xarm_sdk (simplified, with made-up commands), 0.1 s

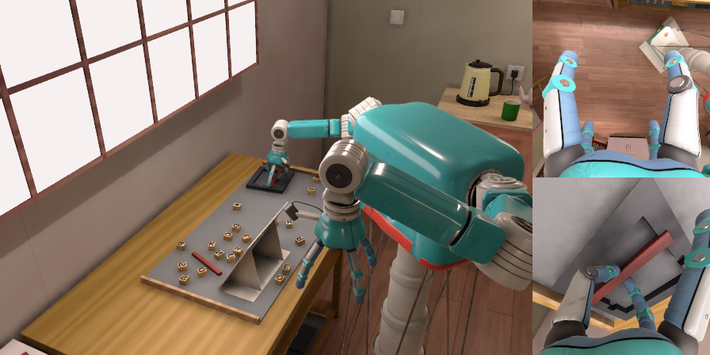R 125 -733 35, 8 -6 -99, 73 -67 10, 10, tips 0 -12 122, 96 0 108, 0 11 123, -96 0 108. L 464 318 462, 0 0 -100, 0 -100 0, 126, tips 0 73 123, 73 0 123, 0 -73 123, -73 0 123. Base. Camera 835 902 1043, -33 -81 -49, -92 39 -2
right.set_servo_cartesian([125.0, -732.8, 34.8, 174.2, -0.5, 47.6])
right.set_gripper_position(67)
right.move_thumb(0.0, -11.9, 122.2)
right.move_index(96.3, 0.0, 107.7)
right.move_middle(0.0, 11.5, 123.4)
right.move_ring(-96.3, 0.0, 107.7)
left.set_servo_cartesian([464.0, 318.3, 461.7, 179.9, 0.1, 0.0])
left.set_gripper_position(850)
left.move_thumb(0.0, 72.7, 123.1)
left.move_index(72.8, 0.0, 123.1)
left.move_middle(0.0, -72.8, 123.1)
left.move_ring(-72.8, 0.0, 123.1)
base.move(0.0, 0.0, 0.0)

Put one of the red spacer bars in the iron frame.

right.set_servo_cartesian([125.7, -733.8, 30.9, 177.2, 0.0, 47.6])
right.set_gripper_position(0)
right.move_thumb(0.0, -11.7, 124.5)
right.move_index(98.4, 0.0, 105.8)
right.move_middle(0.0, 7.1, 123.0)
right.move_ring(-98.4, 0.0, 105.8)
